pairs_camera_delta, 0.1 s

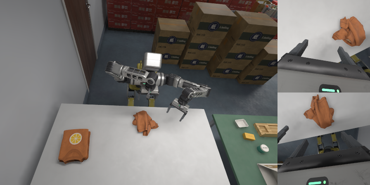R 61 43 1022, -10 62 78, -100 -4 -9, 110. L 264 170 1058, -31 81 50, -79 -51 33, 100. Base. Camera 1892, 10 -61 -78

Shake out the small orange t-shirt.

R: position x=+0 y=+0 z=+0 | L: position x=-14 y=+12 z=+7 rotation rx=+0.4 ry=+6.0 rz=+6.2 grip=-5 | base forward=+0 left=+0 turn_left=+0.0
